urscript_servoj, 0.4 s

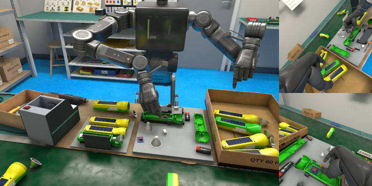R joints 85 28 -99 103 34 -53 101, 535 17 817, 6 39 -92, 100 3 7, 8, tips 15 31 125, 16 63 126, 6 44 74, -10 40 66, -21 39 59. L joints 30 48 6 120 64 -99 1, 438 333 935, 0 0 -100, -91 42 0, 39, tips 15 -10 124, 15 -83 125, 6 -44 74, -10 -40 66, -22 -39 60. Torso joints 232. Camera 1252 2 1322, -86 -9 -50, -10 99 1
servoj([1.4795, 0.4908, -1.7286, 1.7891, 0.5892, -0.9265, 1.7642]) # right
rq_move(235) # right
set_thumb([0.015, 0.031, 0.125]) # right
set_index([0.016, 0.063, 0.126]) # right
set_middle([0.006, 0.044, 0.074]) # right
set_ring([-0.010, 0.040, 0.066]) # right
set_little([-0.021, 0.039, 0.059]) # right
servoj([0.5255, 0.8387, 0.1065, 2.0893, 1.1222, -1.7260, 0.0190]) # left
rq_move(152) # left
set_thumb([0.015, -0.010, 0.124]) # left
set_index([0.015, -0.083, 0.125]) # left
set_middle([0.006, -0.044, 0.074]) # left
set_ring([-0.010, -0.040, 0.066]) # left
set_little([-0.022, -0.039, 0.060]) # left
set_torso([0.232])

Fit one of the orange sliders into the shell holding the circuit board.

servoj([1.4525, 0.4874, -1.7331, 1.7711, 0.5646, -0.9060, 1.7605]) # right
set_middle([0.006, 0.044, 0.073]) # right
servoj([0.5265, 0.8388, 0.1055, 2.0895, 1.1214, -1.7264, 0.0197]) # left
rq_move(153) # left
set_little([-0.021, -0.039, 0.059]) # left
